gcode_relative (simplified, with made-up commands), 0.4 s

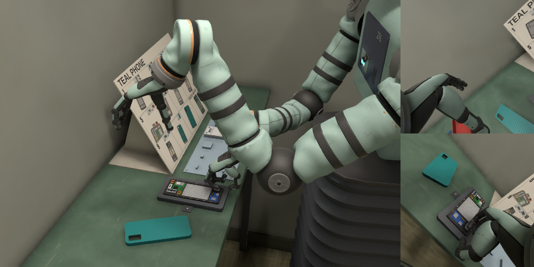R 375 38 20, -17 3 -98, 97 -16 -17, 13, tips 14 21 91, 14 57 92, 6 36 62. L 535 188 284, 0 0 -100, -100 0 0, 81, tips 13 10 103, 18 -89 104, 3 -90 105. Base. Camera 346 899 695, 9 -86 -51, -99 -11 1

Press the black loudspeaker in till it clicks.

T1 G91 G1 X-0.2 Y-1.2 Z-17.6
T2 G91 G1 X-0.5 Y-0.7 Z0.4
